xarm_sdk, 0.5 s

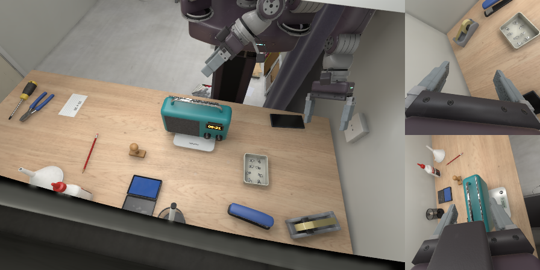R 363 -90 300, 28 -61 -74, -94 -1 -35, 70. L 448 294 228, 65 14 -75, -51 -65 -56, 94. Camera 852 -29 711, -50 -7 -86, -19 98 3
right.set_servo_cartesian([363.1, -90.2, 300.0, -154.7, -35.2, -104.6])
right.set_gripper_position(629)
left.set_servo_cartesian([447.9, 293.6, 228.0, -143.3, -20.8, -52.7])
left.set_gripper_position(850)

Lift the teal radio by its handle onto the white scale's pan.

finish()
